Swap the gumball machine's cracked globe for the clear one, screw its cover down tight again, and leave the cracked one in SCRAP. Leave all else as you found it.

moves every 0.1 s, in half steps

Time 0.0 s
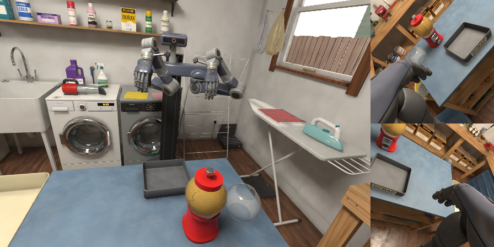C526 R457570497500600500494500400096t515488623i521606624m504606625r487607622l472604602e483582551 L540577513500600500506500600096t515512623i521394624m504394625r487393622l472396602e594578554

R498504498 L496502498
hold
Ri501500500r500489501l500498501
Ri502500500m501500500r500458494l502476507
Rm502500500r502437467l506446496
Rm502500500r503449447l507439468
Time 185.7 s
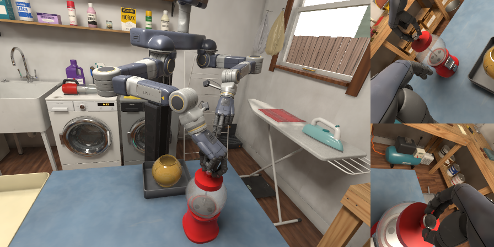C526 R531597368499600500581500442021t513528624i525564625m506563624r490541558l479540553e434545418 L546591432500600500524500597096t515513623i524394624m506394625r490460566l479461560e596530523

R500500504502576499500
R502500503502578499500
R501500502500584500500r499501499l500501499
R501500502500592500500e592496456
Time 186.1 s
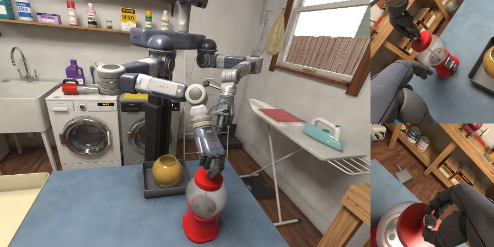C526 R530597368500600501533500406021t513528624i524564625m505563624r490542556l478541551e439542415 L546591432500600500524500597096t515513623i524394624m506394625r490460566l479461560e596530523

R503500501500600500500
R503500501499606503500e630506458
R501500502501610502500
R501500502501610502500t507522493r500501499e644514478
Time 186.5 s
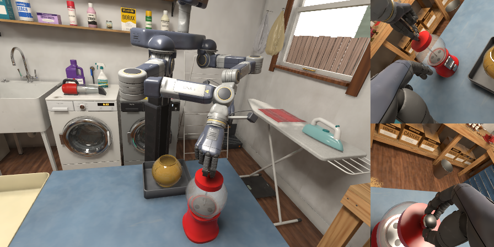C526 R531597368501600500456501410021t512528624i524564625m505563624r490542556l478542551e458542408 L546591432500600500524500597096t515513623i524394624m506394625r490460566l479461560e596530523

R500500504501610502500
R499502505501612502500e638506499
R498502508501602502500e629482504
R498502508503584501500e613474509
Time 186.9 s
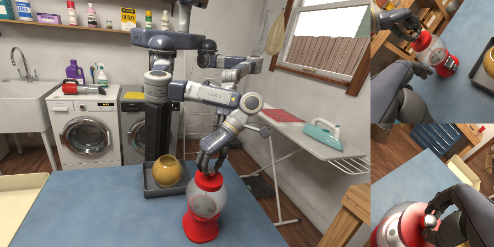C526 R531597368500600499406500467021t513528624i524564625m505564624r490543556l478542551e479542407 L546591432500600500524500597096t515513623i524394624m506394625r490460566l479461560e596530523

R497500506503556501500t508523493
R497500506502526499500
hold
hold
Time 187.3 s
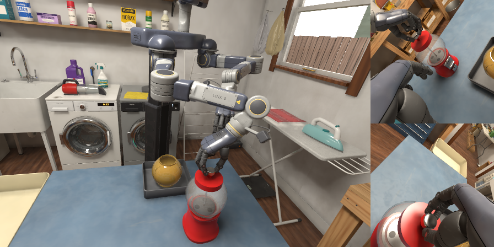C526 R531597368500600500401500484021t513529624i524565625m505564624r490543556l478542551e484540407 L546591432499600500524500597096t515513623i524394624m506394625r490460566l479461560e596529523

hold
hold
R498502504503502501500t504511497i498494498m500496499
R498502504503504501500t500499500i500499500m500499500
R497502506502504499500t500498500i500501500m500501500
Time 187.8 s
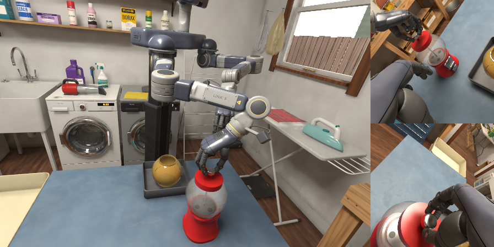C526 R531597368500600500401500486022t513527624i524565625m505564625r490543556l478542551e484541407 L546591432500600500524500597096t515513623i524394624m506394625r490460566l479461560e596529523

R497502506502500499500t501498500i501503500m500503500
R499502505503476501500t501497500i500505500m500504500e532490504
R499500505501446502500t501495500i500506500m500506500r500499502l500499501
R499498505500418500500t501496500m501506500r500498506l501498505
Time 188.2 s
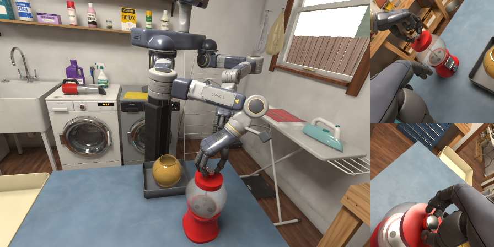C526 R531597368500600500404500473029t513524624i525569625m505568625r490543556l478542551e481538407 L546591432499600500524500597096t515513623i524394624m506394625r490460566l479461560e596530523

R498498508502400499500t501498500m501503500r500499504l500499504e457482497
R497500506500394500500t501500500i499501500r500497504l501498504
R499500505499392498500r500499505l501499504e440488504
R499500505502392499500l501499504
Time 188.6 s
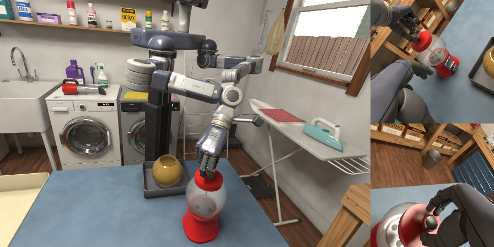C526 R531597368500600500458500409036t514522624i524572625m506572625r490540562l479539556e461533407 L546591432500600500524500597096t515513623i524394624m506394625r490460566l479461560e596530523

R498500504500392500500l500501503e433496515
R499500503499392498500r500500502l500500501
R499498503501394497500l500500501e451496519
R498498504501408497500r500500501
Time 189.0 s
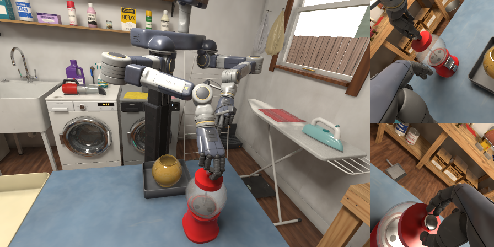C526 R531597368499600500538501408035t514522624i523572625m506572625r490540566l478539559e441531414 L546591432500600500524500597096t515513623i524394624m506394625r490460566l479461560e596530523

R497498502499424498500
R498500501501430497500
R500500500499430498500e519538489
R498500501499432498500
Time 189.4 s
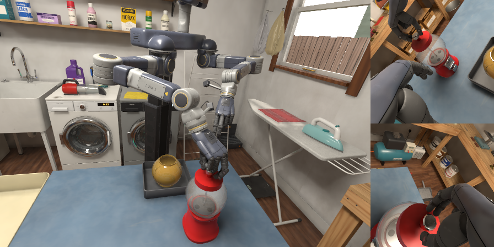C526 R531597368500600500582500442035t514522624i523572625m506572625r490540566l478539560e434535417 L546591432499600500524500597096t515513623i524394624m506394625r490460566l479461560e596529523

R498500504500432500500
R499500505500424500500e562582476
R499500505500414500500e586580469
R497504506500406500500
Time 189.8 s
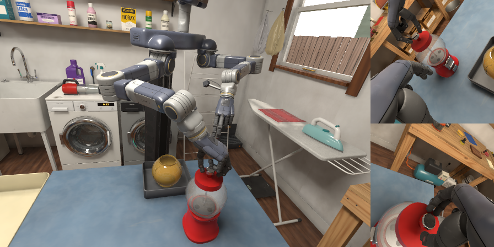C526 R531597368500600501600500496035t514522624i523572625m506572625r490540566l478539560e440550416 L546591432500600500524500597096t515513623i524394624m506394625r490460566l479461560e596530523

R499502505498398501500
R498500508498398501500
R499498510499414498500
R497496511500438500500
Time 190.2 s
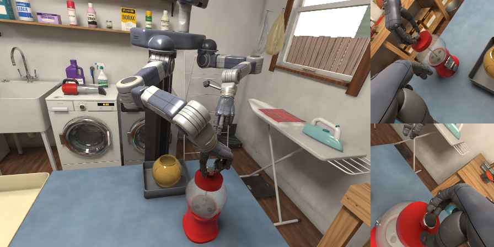C526 R531597368501600501578499563035t514522624i523572625m506572625r490540566l478539560e460549409 L546591432499600500524500597096t515513623i524394624m506394625r490460566l479461560e596530523

R496496509498470501500
hold
R495500507500500500500
hold
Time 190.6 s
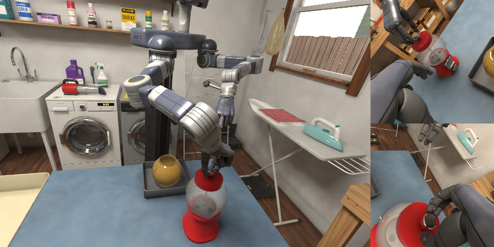C526 R531596368501600500568499573035t514522624i523572625m506572625r490540566l478539560e464548408 L546591432500600500524500597096t515513623i524394624m506394625r490460566l479461560e596530523

hold
hold
hold
hold
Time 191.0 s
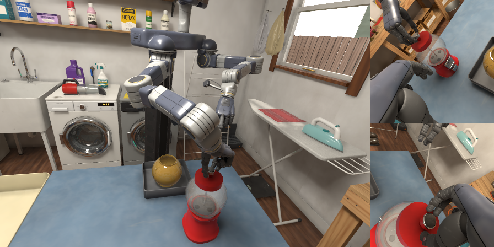C526 R531597368500600501568499573035t514522624i523572625m506572625r490540566l478539560e464547408 L546591432500600500524500597096t515513623i524394624m506394625r490460566l479461560e596530523

R496500509
hold
Rt501501500i500499500
Rt501505500i500495500m500496501
R498502508500496500500
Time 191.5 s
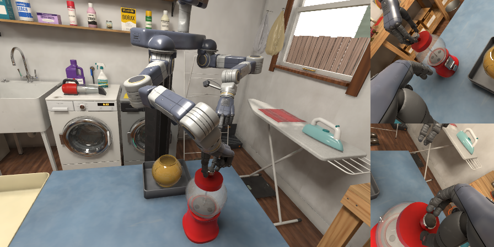C526 R531597368500600501568499573033t515523624i523571625m506571625r490540566l478539560e464548408 L546591432500600500524500597096t515513623i524394624m506394625r490460566l479461560e596530523

Rt500505500i500495500m500496500
R496500509498496501500t500504500i500495500m500494500
R496500509498496501500t500499500i500498500
R496500509500494500500i500500499m500495500
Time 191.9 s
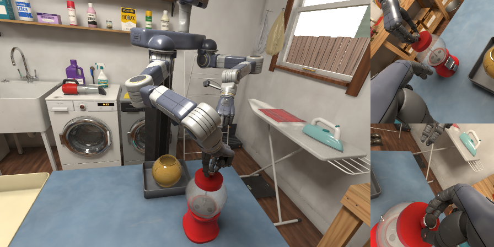C526 R531597368500600500566500575025t515526625i524567626m506565626r490540566l478539560e465547408 L546591432500600500524500597096t515513623i524394624m506394625r490460566l479461560e596530523

Rt500506499i500496499m500499499
R496500509500496500500t501514496i499493498m500495497r500500497l501501498
R497500506500516500500t501513497e530492497
R497500506500548500500t501514496i499492498m500493497r500500497l501501497
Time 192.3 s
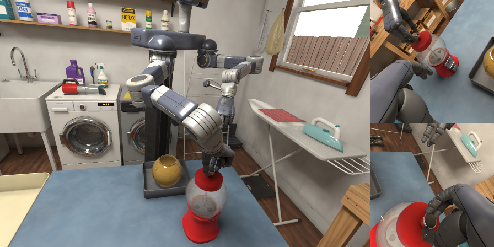C526 R531597368500600501568500573022t515528624i524566625m506564625r490540564l479540558e464547408 L546591432499600500524500597096t515513623i524394624m506394625r490460566l479461560e596530523

R496500505498578501500t501515496i499492498r500500497
R498500504498598501500t502517495i499490497m500493497r500500497l500500498e439520519
R499500503499602498500t503518495m500492497r500500497l500500498
R499500503499598498500t503520494i498489497m500491497r500500497l500500498e457500518
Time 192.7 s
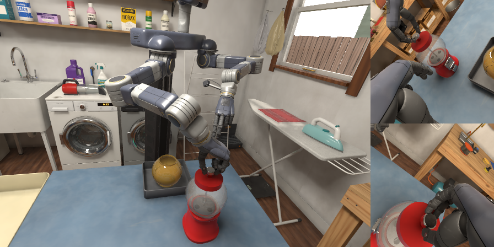C526 R531597368499600500599501515021t514528624i525565625m506564625r490540561l479540555e444551414 L546591432500600500524500597096t515513623i524394624m506394625r490460566l479461560e596530523

R499500503499592498500l500501498
R499500503499584498500r500501497l500501498
R500500504499578498500l500501498
R499500503502576499500
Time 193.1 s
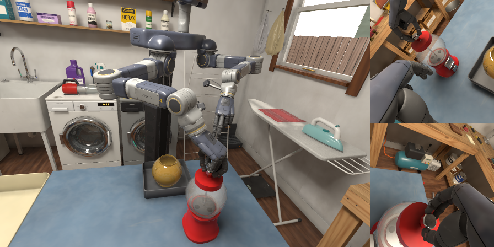C526 R531597368499600499588500452021t514528624i524565625m506564625r490541558l478541553e434546418 L546591432500600500524500597096t515513623i524394624m506394625r490460566l479461560e596530523

R501500502502576499500t504521493r500501499l500501498
R502500503500576500500
R502500503500580500500
R501500502500588500500r500501499
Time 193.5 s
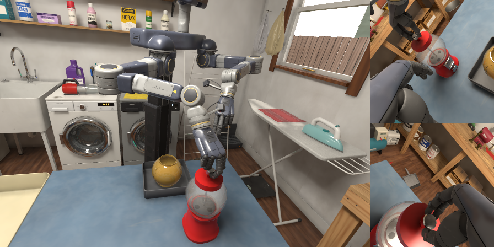C526 R531597368500600500547500412021t514528624i524564625m506563625r490542557l478542551e438542416 L546591432500600500524500597096t515513623i524394624m506394625r490460566l479461560e596530523

R501500502500594500500e606500456
R501500502500602500500
R501500502500608500500e639506462
R501500502501612502500
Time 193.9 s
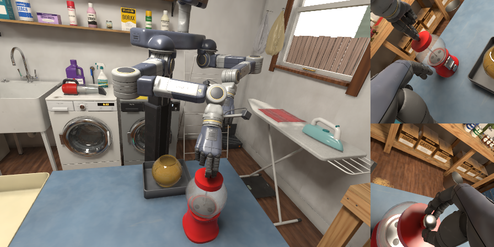C526 R531597368501600500474500403021t513527624i524564625m506563625r490542556l478542551e455542409 L546591432500600500524500597096t515513623i524394624m506394625r490460566l479461560e596530523

R500500504501612502500t506522493m499493497r499501500
R499502505501612502500e642510495
R498504508504608502500e633480502
R498502508503594501500t507522493e621466507
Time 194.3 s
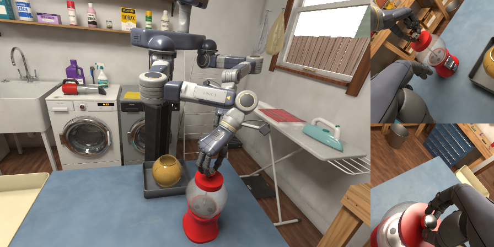C526 R531597368500600500411500454021t513528624i524564625m505564625r490543556l478542551e477542407 L546591432500600500524500597096t515513623i524394624m506394625r490460566l479461560e596530523

R497500506500574500500
R499500505502542499500
hold
hold
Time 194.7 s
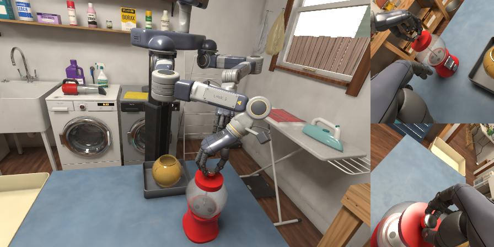C526 R531597368500600500401500487021t514528624i524565625m505564625r490543556l478542551e485540407 L546591432500600500524500597096t515513623i524394624m506394625r490460566l479461560e596530523

hold
hold
Rt508521493i498489496
R497500506503502501500t506515496i499492498m500495498
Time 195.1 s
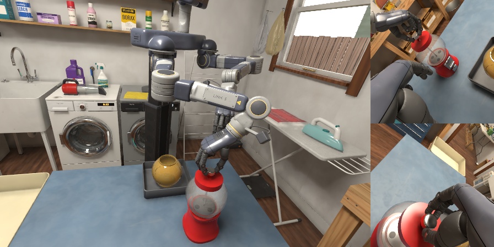C526 R531597368500600500401500487021t514528624i524565625m505564625r490543556l478542551e485540407 L546591432500600500524500597096t515513623i524394624m506394625r490460566l479461560e596530523

R497502506503504501500t501504499i500498499m500498499
R497502506502504499500t499499500i500501500m500501500e547496510
R497502506502504499500t500498500i500502500m500502500
R497502506502498499500t500497500i500503500m500503500
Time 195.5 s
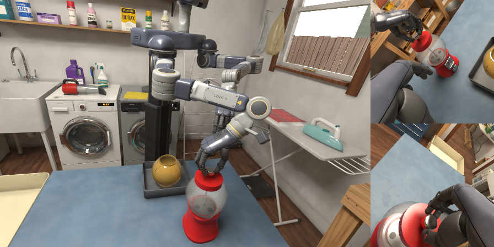C526 R531597368500600499401500489025t513526624i524566625m505566625r490543556l478542551e485539407 L546591432500600500524500597096t515513623i524394624m506394625r490460566l479461560e596530523

R498502508503470501500t501496500i500505500m500504500
R499500505500438500500t501496500i500505500m501505500r500500503l500499501e502492499
R499500505500414500500r500497506l501498505
R497500506500398500500t501499500r500499504l500498504e459478496
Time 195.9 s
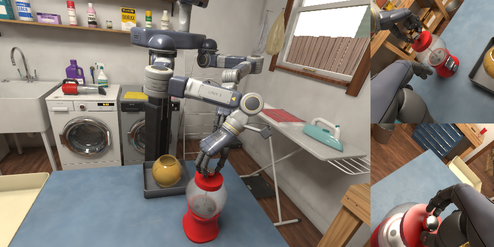C526 R531597368500600500414500450034t514522624i524571625m506571625r490542559l478541552e476537407 L546591432499600500524500597096t515513623i524394624m506394625r490460566l479461560e596529523

R497500506500392500500r500498506l501498506
R498498504500392500500r500499505e440488504
R498500504502392499500r501498503l501500504e434492510
R499500505502392499500r500500502l501500502
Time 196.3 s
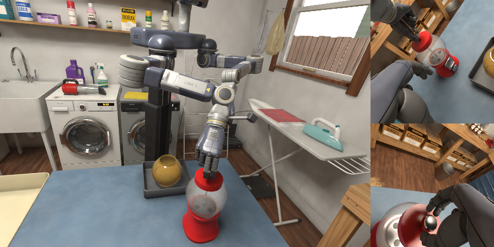C526 R531597368499600500479500402035t515522624i524572625m506572625r490540565l479539558e456531409 L546591432499600500524500597096t515513623i524394624m506394625r490460566l479461560e596529523

R499500505501392497500e437506520
R499500503501396497500e451496519
R497498502499410498500
R498496501499426498500e497514502
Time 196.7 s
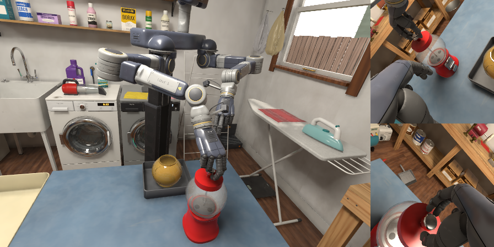C526 R531597368499600500553501415035t515522624i524572625m506572625r490540566l479539560e438530415 L546591432500600500524500597096t515513623i524394624m506394625r490460566l479461560e596530523

R499500503501432497500 Le501518497
R500498500499432498500
R497500499499432498500
R498502504500432500500e540578482
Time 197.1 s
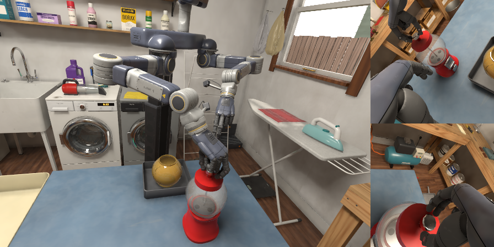C526 R531597368500600500588500453035t515522624i524572625m506572625r490540566l479539560e435536417 L546591432499600500524500597096t515513623i524394624m506394625r490460566l479461560e596530523

R499498505500424500500e559590478
R499502505500414500500e584580470
R497504506500406500500
R500502507498398501500
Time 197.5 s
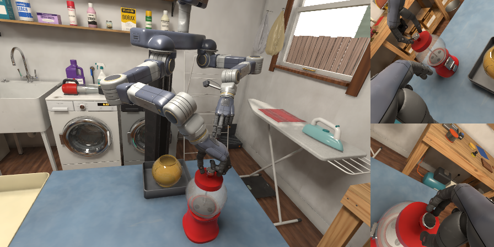C526 R531597368500600501599500514035t515522624i524572625m506572625r490540566l479539560e444551414 L546591432500600500524500597096t515513623i524394624m506394625r490460566l479461560e596530523

R498500508497398499500
R498498508500410500500
R497498511500434500500e627466473
R497498511498466501500
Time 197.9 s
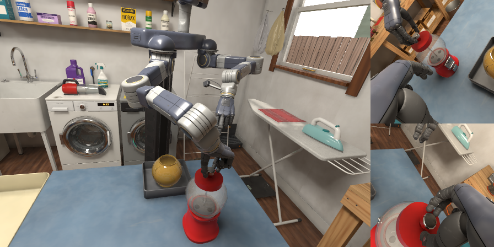C526 R531597368501600501570499572035t515522624i524572625m506572625r490540566l479539560e463547408 L546591432500600500524500597096t515513623i524394624m506394625r490460566l479461560e596530523

hold
hold
R495500507
hold
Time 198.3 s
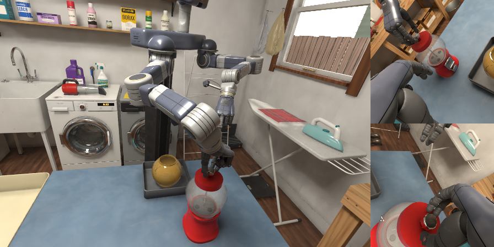C526 R531597368500600500567500574035t515522624i524572625m506572625r490540566l479539560e465546408 L546591432500600500524500597096t515513623i524394624m506394625r490460566l479461560e596530523

hold
hold
hold
hold
hold
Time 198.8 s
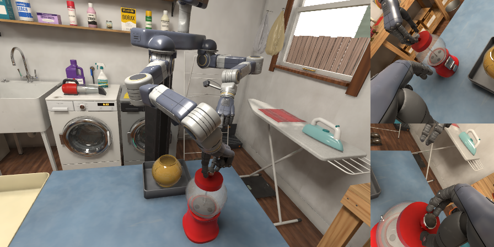C526 R531597368500600500567500574035t515522624i524572625m506572625r490540566l479539560e465546408 L546591432500600500524500597096t515513623i524394624m506394625r490460566l479461560e596530523

hold
R498500508500498500500t500504500i500496500m500495500
R498500508500496500500
R498500508500496500500t500504500i500496500
R496500509500496500500t500504500i500496500m500495500
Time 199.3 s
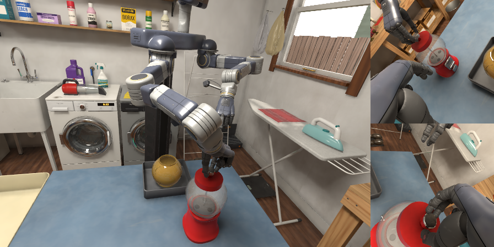C526 R531597368500600500565500576028t515525624i524568625m506568625r490540566l479539560e466546408 L546591432500600500524500597096t515513623i524394624m506394625r490460566l479461560e596530523

R496500509500496500500i500496500
R496500509500496500500t500503500i500501500m500498500
R496502509500496500500t500503499i499498499m500498499
R496502509500500500500t501511497i499494498m500495497r500500498l500500498
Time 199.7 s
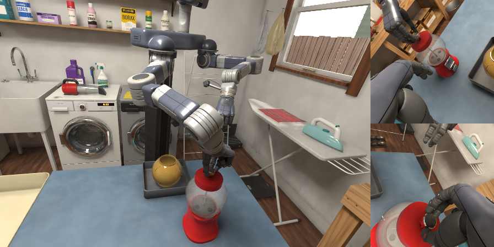C526 R531597368500600501563500578025t515527624i524568625m506566626r490540566l479539560e467545407 L546591432499600500524500597096t515513623i524394624m506394625r490460566l479461560e596530523

R498500508500530500500t502519494i498489497m500491496r500500497l500500497
R497500506500564500500t502520494m500490496l501500497
R496500505499588498500r500500497l501501497e442524515
R498500504497600499500r500500497
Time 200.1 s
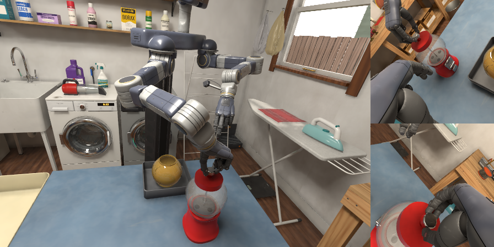C526 R531597368500600500589500546021t514529624i524566625m506564624r490540563l479539556e453550411 L546591432499600500524500597096t515513623i524394624m506394625r490460566l479461560e596530523

R498500504500600500500i499490497l500500498e447508521
R500500504499596498500r500500497l500500498
R500500504499588498500e480478505
R500500504501580497500r500501497l500501498
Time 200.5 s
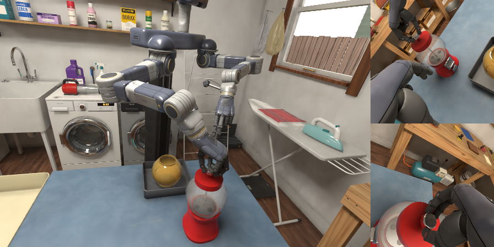C526 R531597368499600500597500475021t514529624i524565625m506564624r490540559l479540554e436548418 L546591432500600500524500597096t515513623i524394624m506394625r490460566l479461560e596530523

R502500503502576499500
R502500503500576500500e528476480
R502500503500576500500t504520494i498491498m499492497r500501499l500501499
R502500503500576500500
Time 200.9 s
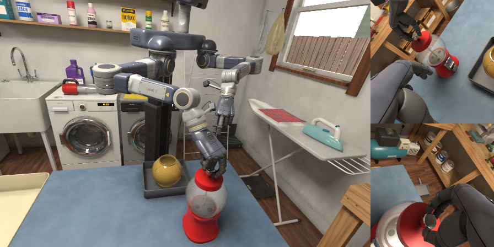C526 R531597368500600500568500426021t514528624i524565625m506564624r490541557l478541552e435542417 L546591432500600500524500597096t515513623i524394624m506394625r490460566l479461560e596530523

R501500502500584500500
R501500502500592500500r500501499l500501499
R501500502500598500500e615500455
R501500502500606500500
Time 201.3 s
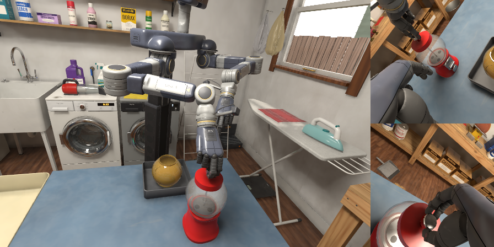C526 R531597368500600500507500400021t513528624i524565625m505563624r490542556l478542551e447541412 L546591432500600500524500597096t515513623i524394624m506394625r490460566l479461560e596530523

R500500500501610502500e641508465
R501500502501610502500
R499500503501612502500
R499502505501612502500t507521493r499501499e640508498
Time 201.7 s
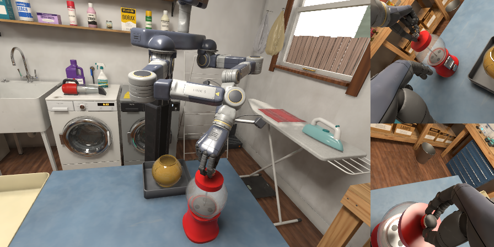C526 R531597368501600500431500427021t512528624i524565625m505564624r490542556l478542551e469544407 L546591432500600500524500597096t515513623i524394624m506394625r490460566l479461560e596530523

R498504508502604503500e632480505
R497502506503590501500e616472510
R497500506502564499500
R496500505502530499500
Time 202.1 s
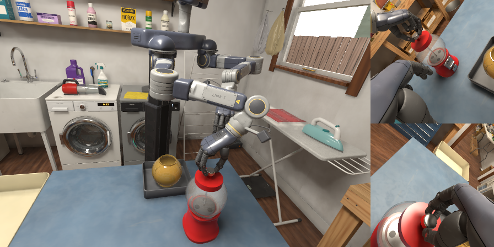C526 R531597368500600499401500484021t513529624i524565625m505564625r490543556l478542551e484540407 L546591432500600500524500597096t515513623i524394624m506394625r490460566l479461560e596530523

R495502507503508501500
hold
hold
hold
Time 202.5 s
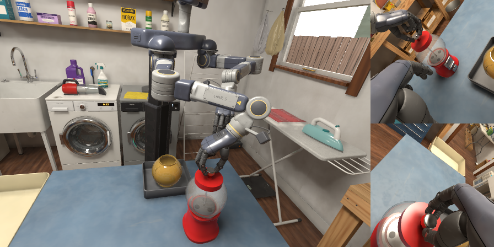C526 R531597368500600500401500487021t513529624i524565625m505564625r489543556l478542551e485540407 L546591432500600500524500597096t515513623i524394624m506394625r490460566l479461560e596530523

R496502505502502499500t506518495m500493498
R496502505502504499500t503508498i499496499m500497499
R496502505503506501500t500499500i500501500m500501500
R496502505503500501500t500498500i500502500m500502500
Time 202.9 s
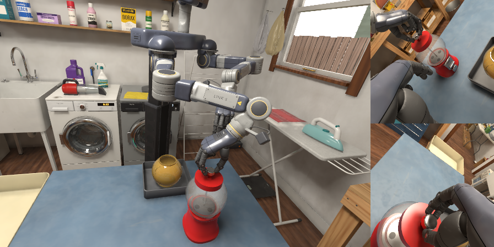C526 R531597368499600500401499489024t513527624i523566625m505565625r489543556l478542551e485540408 L546591432500600500524500597096t515513623i524394624m506394625r490460566l479461560e596530523

R498502504502474499500t501498500i500504500m500503500e528492505
R499502505502442499500t501497500i500505500m500503500
R498500508502414499500t501496500m500505500r500499502l500499501e479486496
R498500508500398500500t501497500m501504500r500498506l501498505
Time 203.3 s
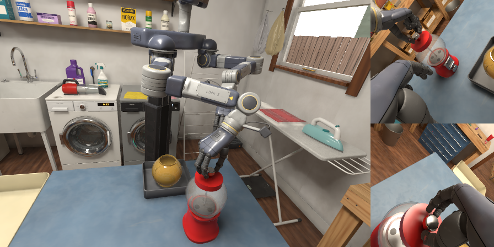C526 R531597368500600500418500442033t514523624i524571625m505570625r490542557l478542551e477537407 L546592432499600500524500597096t515512623i524394624m506394625r490460566l479461560e596530522

R497498506500394500500t501498500i500501500r500499504l501497505e446482499
R499498505500392500500i500501500r501498504l500499504
R499500503500392500500r500499505l500500503e434486510
R499500503500392500500t501500500
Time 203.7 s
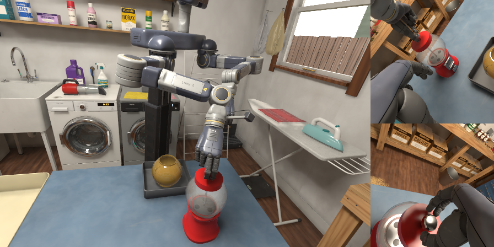C526 R531597368499600500487500401035t514522624i524572625m506572625r490540563l478540557e456532409 L546591432500600500524500597096t515513623i524394624m506394625r490460566l479461560e596530523

R498498504502392499500r500501503e435508519
R498498504501394497500r500500502l501500501e451500519
R498500504501408497500e470500512
R498498501501424497500r500500501l500500501
